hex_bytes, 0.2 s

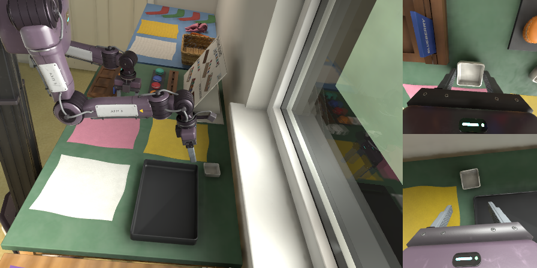R 91 753 863, 30 96 0, 0 0 -100, 85. L -211 827 1230, 0 100 0, 100 0 -1, 65. Base. Camera 846, 10 61 78, 99 -16 0

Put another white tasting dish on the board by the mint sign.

8008008008008008003948008047F88008008006E6800800800
